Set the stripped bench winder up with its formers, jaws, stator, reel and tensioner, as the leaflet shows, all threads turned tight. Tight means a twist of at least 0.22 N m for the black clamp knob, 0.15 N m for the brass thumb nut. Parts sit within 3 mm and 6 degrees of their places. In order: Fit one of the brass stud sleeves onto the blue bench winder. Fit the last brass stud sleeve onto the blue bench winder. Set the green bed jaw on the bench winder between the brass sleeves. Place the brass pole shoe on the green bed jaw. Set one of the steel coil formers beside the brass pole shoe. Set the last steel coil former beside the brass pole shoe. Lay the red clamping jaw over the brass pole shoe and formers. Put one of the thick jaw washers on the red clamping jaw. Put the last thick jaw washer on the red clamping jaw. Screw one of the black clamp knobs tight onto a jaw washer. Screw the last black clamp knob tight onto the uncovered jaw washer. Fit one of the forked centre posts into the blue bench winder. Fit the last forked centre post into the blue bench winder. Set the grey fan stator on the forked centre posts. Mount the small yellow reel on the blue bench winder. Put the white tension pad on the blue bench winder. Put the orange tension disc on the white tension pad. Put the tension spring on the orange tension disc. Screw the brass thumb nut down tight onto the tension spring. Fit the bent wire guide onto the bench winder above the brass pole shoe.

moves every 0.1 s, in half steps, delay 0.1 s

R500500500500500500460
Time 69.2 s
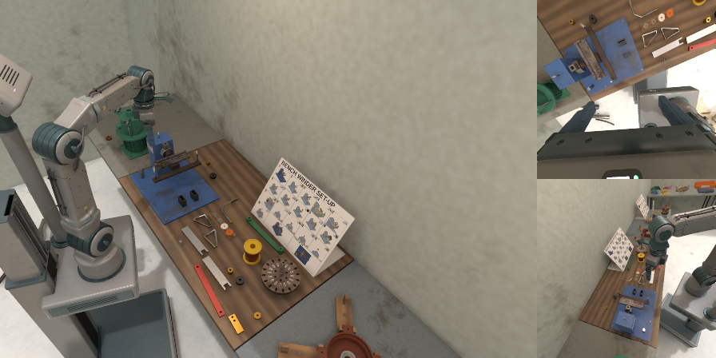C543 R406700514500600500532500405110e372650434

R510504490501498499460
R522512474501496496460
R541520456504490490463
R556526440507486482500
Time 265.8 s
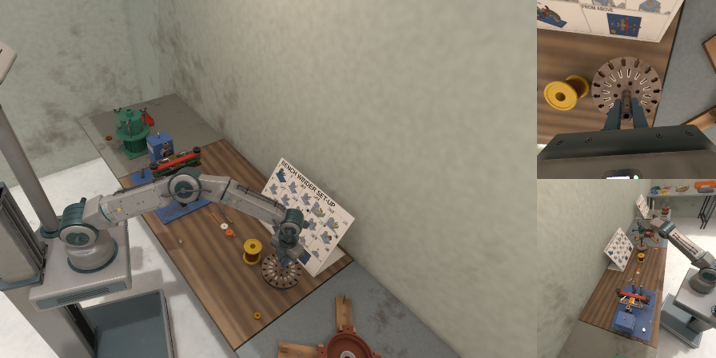C543 R536767428499600500576500435016e452689442

R461448517497508497500e464446537
R445452525496512496500e451436547
R434460528493516493500e440426547
R420468531493520493500
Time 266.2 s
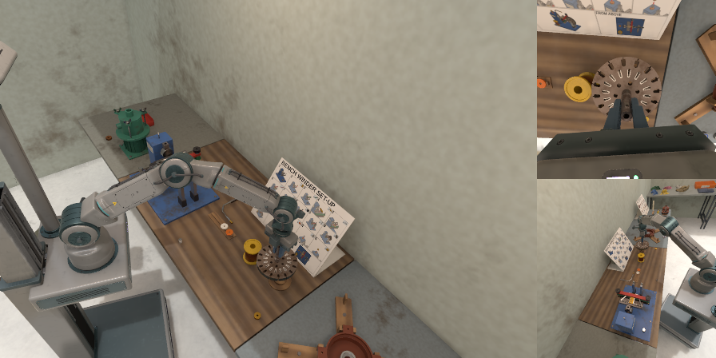C543 R530758431502600498572497431016e444678449

R413470532493522493500
R408474534490524493500
R408478534489526492500
R407484535487528493500
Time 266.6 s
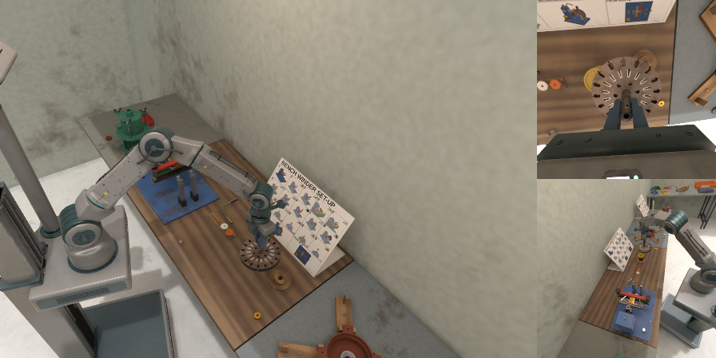C543 R510754438508599489557487419016e423660462

R408490534487528493500e421470555
R408500534487526493500e426480556
R410508535486526495500e431488553
R414518533486526495500
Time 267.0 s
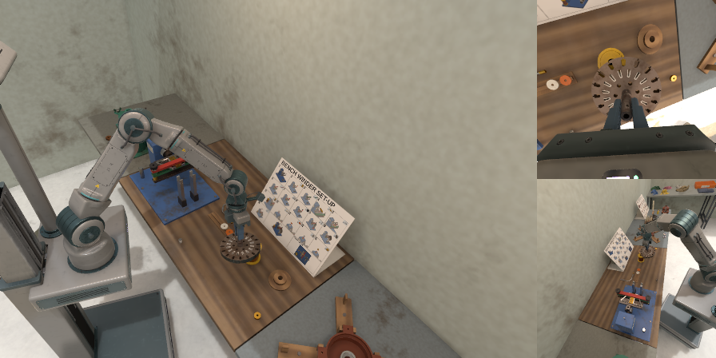C543 R493755444509598480541478411016e411656470

R421528532487524496500
R435538526489520497500
R449542520489518497500
R470544510489514497500
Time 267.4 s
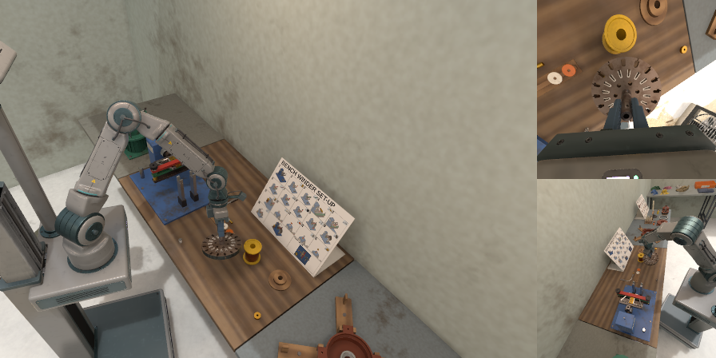C543 R475764451507595470522469408016e399658483

R483544506490512499500
R494540500493510499500
R496534499494506500500
R499524499
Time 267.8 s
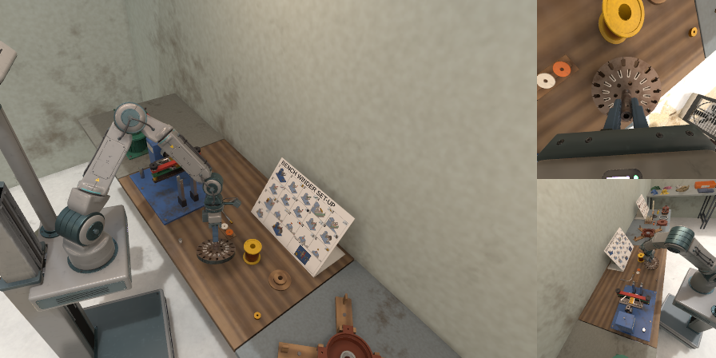C543 R472774453506594466514465407016e402664488

R499516501
hold
R497492500496500499500
hold
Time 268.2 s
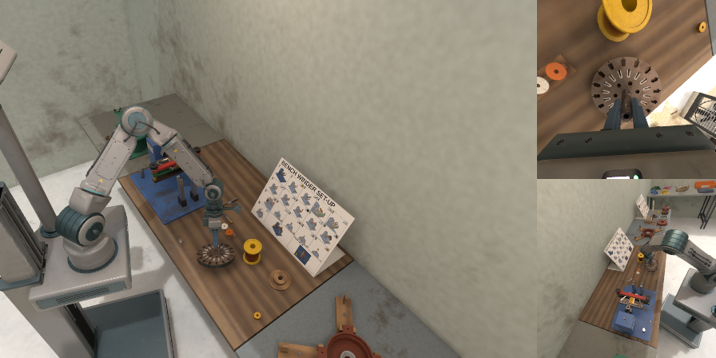C543 R472780453505594465514465407016e404667490

hold
hold
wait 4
R497500497497500500527
hold
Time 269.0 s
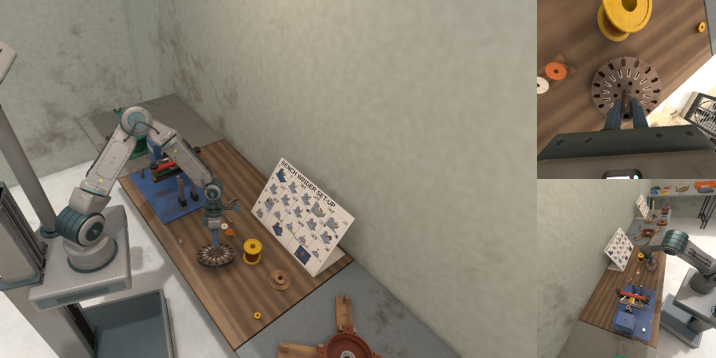C543 R472780453505593465513464408016e404667490

hold
hold
R499488504
R497464514e473490505
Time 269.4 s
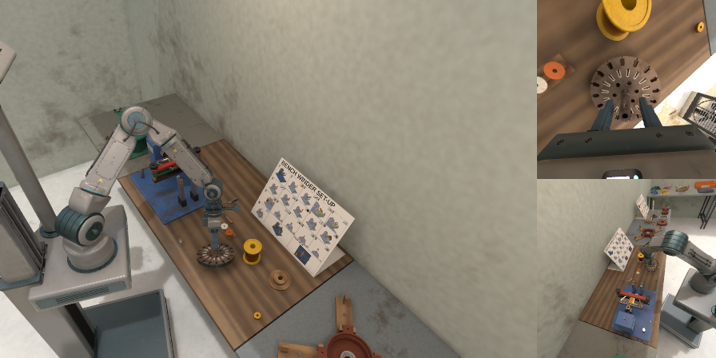C543 R472779452505593464513463408043e404667491

R496434527504500501500
R493412538514500503500
R496408527525500503500
R499420504534500505500
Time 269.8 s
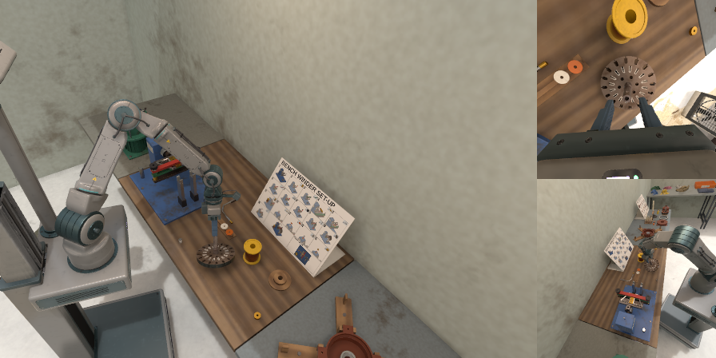C543 R471765459505595470514470406043e397661487

R503440475545500508500
R508460443555500509500e534448377
R509478425561500509500e550474392
R509498425561500509500e567498412
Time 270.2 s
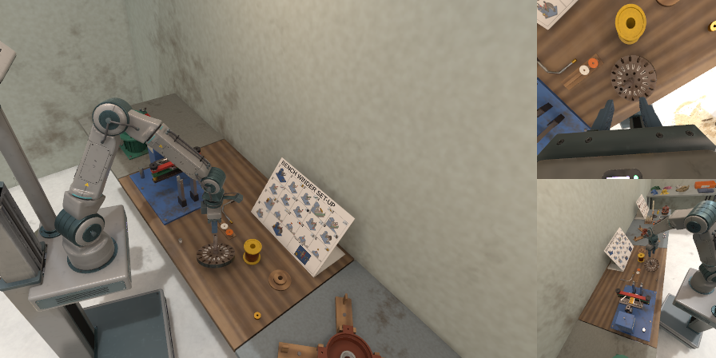C543 R471753451499600505515505401043e399647464

R511516432561500509500e588520421
R511530435564500509500e607540422
R511542435565500508500
R512562439569500509500
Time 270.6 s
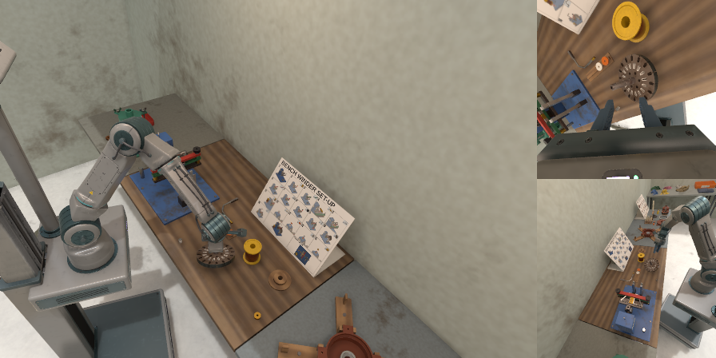C543 R473757437492587549513549414043e417650447

R514578446574500510500
R511588457569500509500
R505586472557500508500e589634403
R500570489540500505500e557608436
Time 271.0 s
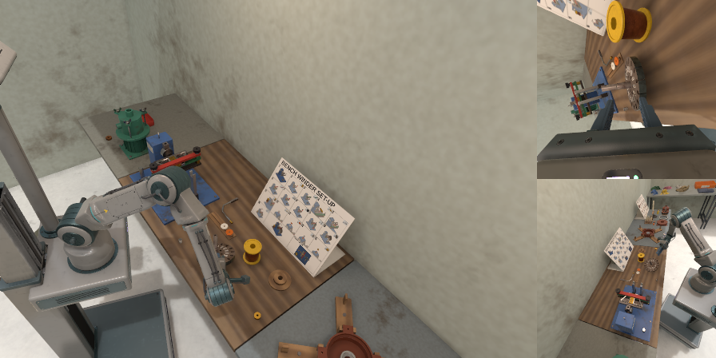C543 R476774427486552584508586449043e444674424

R500552500524500504500
R499526501513502501500
R499508501
R499500501500500500500
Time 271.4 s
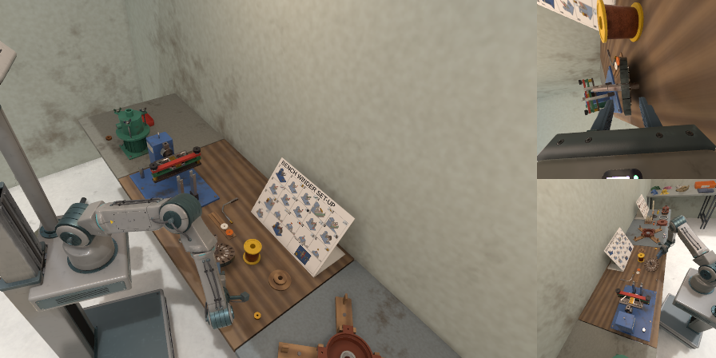C543 R476783426485537592506593464043e453691414

hold
R500500503
R499506516
R495512531
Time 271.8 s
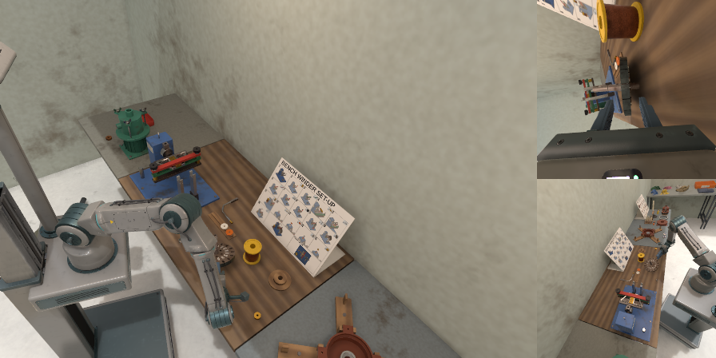C543 R476783427485537592506593464043e453691414

R493514541
R493514541
R493516541
R492516543501498501500
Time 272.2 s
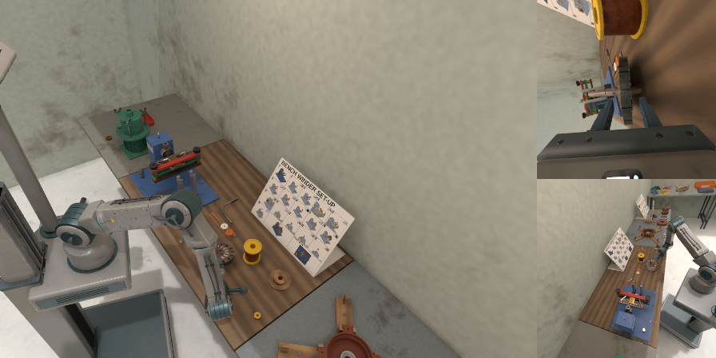C543 R475786435485537592506593464043e453691417

R493516538e506506525
R496512530500500500500
R497508520
R497504509
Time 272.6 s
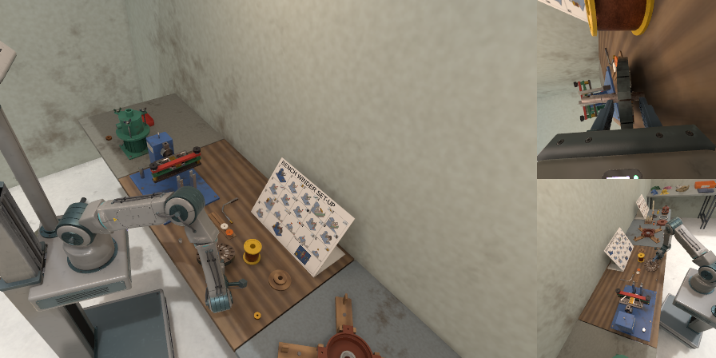C543 R474789443484536592506593464043e454692422

hold
hold
R500500500500500500460
R500500500500500500460
R500500500500500500460
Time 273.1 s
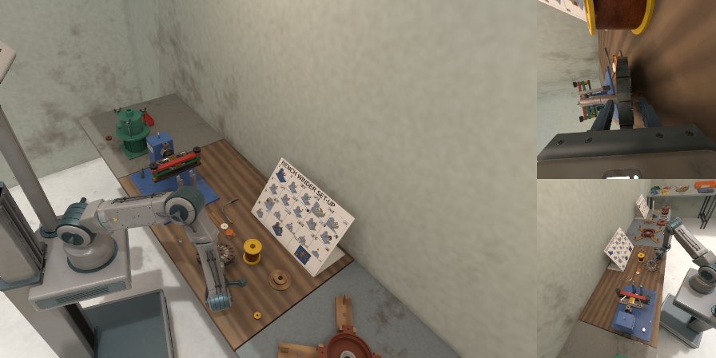C543 R473790443484536592506593464029e454692422

R500500500500500500484
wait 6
R501500501
hold
hold
R501482501499498499500
R499464501497494500500
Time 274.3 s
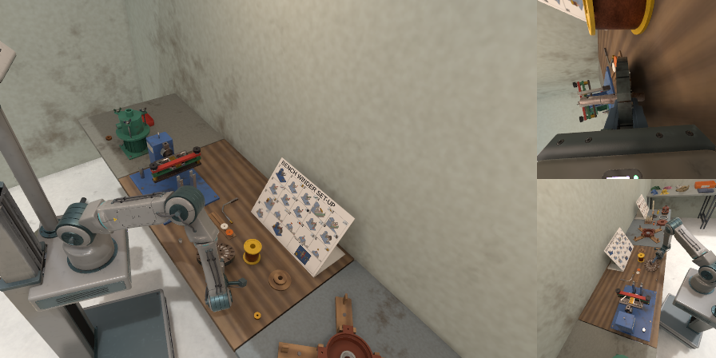C543 R473790443484537592506593464016e454692423

R493444504496486499500
R489434509497480497500
R483422517494474497500
R476418527493468496500e465442547
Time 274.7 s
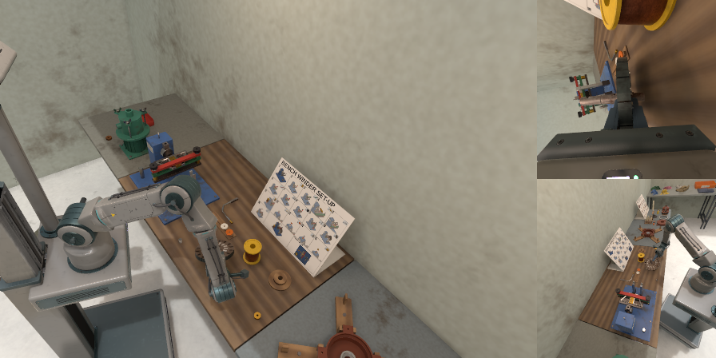C543 R472782444476544587511590458016e450683427

R469418537490460493500e458442557
R467424546487456493500
R469428548486454492500
R471432550487454487500
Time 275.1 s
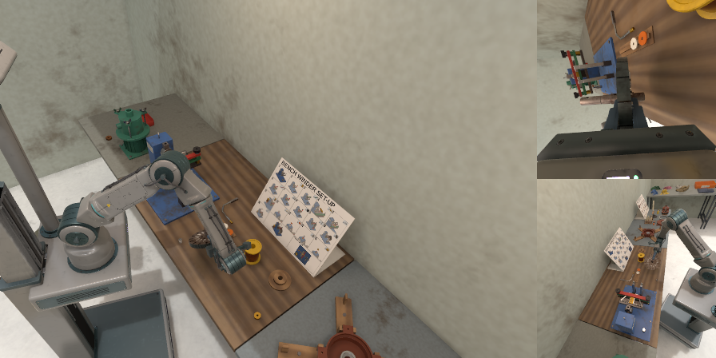C543 R467767451456555571528583452016e440670439

R475438551489454486500
R478444551490454487500
R481448551490454487500
R482450553491454483500
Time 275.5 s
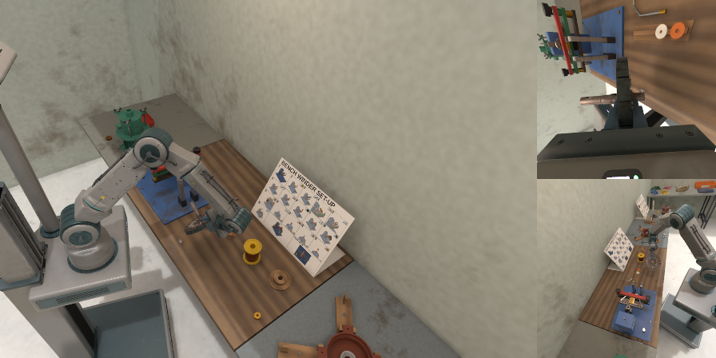C543 R461756462443569545553573457016e428659450

R484452554493456482500
R485452555494456483500
R486454554496454484500e458484532
R488452555497454483500
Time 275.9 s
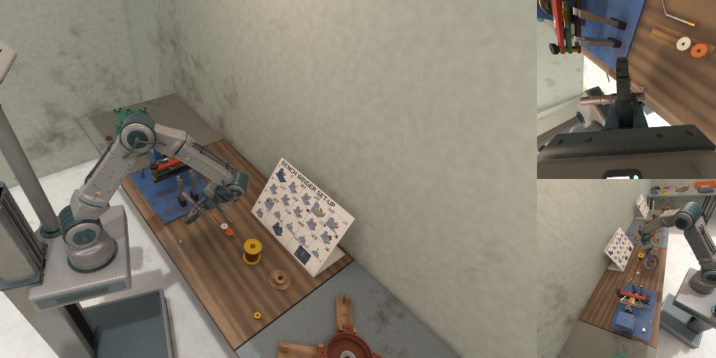C543 R457747473443580519575560473016e417653457

R486452557498454482500
R488448558501454479500
R488448558503456480500
R488448561504456482500
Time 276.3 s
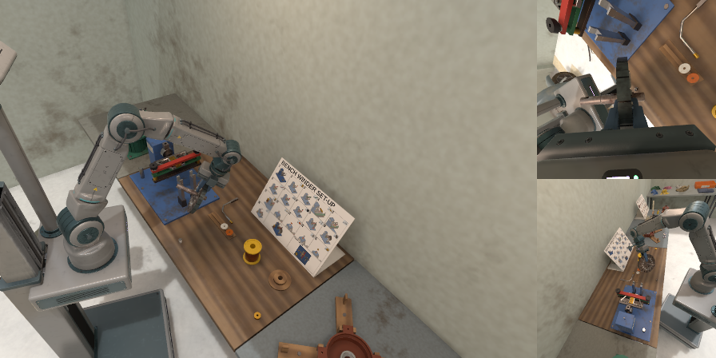C543 R454738487456590496590544505016e404648461

R488450558504460484500
R489452554505464486500
R489458548506470489500
R491468541504474490500
